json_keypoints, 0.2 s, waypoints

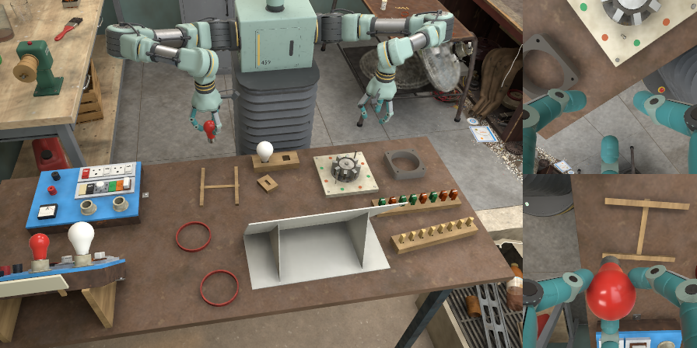R 392 -273 1018, 0 1 -100, 85 -52 0, 37, tips 0 -25 146, 24 14 146, -24 14 146. L 392 291 1005, -1 1 -100, -10 -100 -1, 50, tips 0 33 147, 29 -16 147, -28 -16 146. Base. Camera 1438 -266 1903, -67 11 -73, 15 99 1
{"right": {"points": [391.1, -274.0, 1138.4, 367.2, -258.1, 1018.4, 416.1, -287.9, 1018.4], "thumb": [0.0, -25.4, 146.0], "index": [23.7, 13.6, 145.8], "middle": [-23.5, 13.8, 145.8]}, "left": {"points": [393.5, 290.1, 1125.5, 388.6, 256.5, 1005.2, 395.5, 325.8, 1005.8], "thumb": [0.0, 33.0, 146.8], "index": [28.6, -16.5, 147.0], "middle": [-28.2, -16.3, 146.3]}, "base": [0.0, 0.0, 0.000]}

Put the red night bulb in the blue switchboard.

{"right": {"points": [391.5, -292.4, 1120.2, 372.1, -283.7, 1000.2, 411.3, -301.1, 1000.3], "thumb": [0.0, -15.5, 142.5], "index": [10.6, 6.3, 140.4], "middle": [-11.5, 6.8, 140.8]}, "left": {"points": [393.8, 290.3, 1125.3, 388.9, 256.8, 1005.0, 395.7, 325.8, 1005.6], "thumb": [0.0, 32.8, 147.0], "index": [28.0, -16.0, 146.8], "middle": [-28.0, -16.2, 146.9]}}
